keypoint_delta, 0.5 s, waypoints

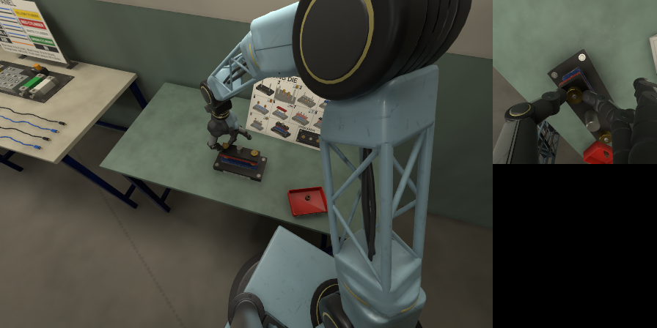R -88 678 499, -1 100 0, 79 1 61, 23, tips 0 -25 175, 30 104 172, 0 22 177, -30 105 172. Camera 821, 0 86 51, 100 0 0

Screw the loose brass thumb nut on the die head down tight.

R499500501500499492501500505t500498500i500504498m500502500r500504497
